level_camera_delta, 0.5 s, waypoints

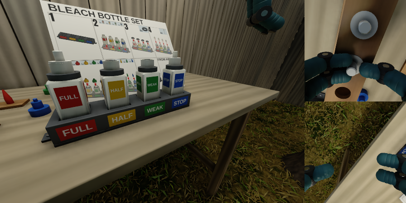R 199 -27 171, -1 100 0, -92 -1 39, 52, tips 0 -35 132, 12 34 134, -12 34 133. L -402 32 114, 3 100 -2, -66 3 75, 8, tips 0 13 129, 12 -12 130, -12 -12 130. Base. Head 0 25. Camera 146, 0 42 91, 100 0 0

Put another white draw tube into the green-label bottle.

R500500500500500500501t500499500i500500500m500500500 L500500500500500500492t500496498i500505498m500505498 B500500500
